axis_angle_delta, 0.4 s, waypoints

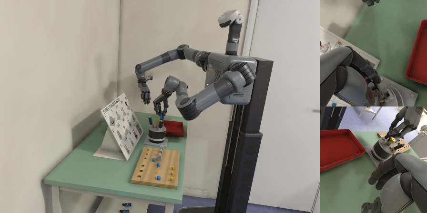R 428 -479 170, -1 0 -100, -18 98 0, 36, tips 17 20 123, 26 73 125, 6 73 124, -13 40 66. L 360 -189 177, -13 16 -98, -63 75 21, 12, tips 17 -31 123, 25 -60 125, 6 -60 125, -14 -43 56. Base. Camera 692 1313 679, -20 -94 -29, -98 18 8

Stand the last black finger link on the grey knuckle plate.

right position: 0.0 0.0 0.0; gripper: 3.6; thumb: 0.0 0.0 0.0; index: 0.0 0.0 0.0; middle: 0.0 0.0 0.0; ring: 0.0 0.0 0.0
left position: 0.0 0.0 -0.4; rotation: -0.64 -0.07 -0.77 0.7; gripper: 0.0; thumb: 0.2 -1.8 -0.6; index: -0.1 1.2 -0.4; middle: 0.0 0.8 -0.3; ring: 0.0 0.0 0.0
base: 0.0 0.0 0.0
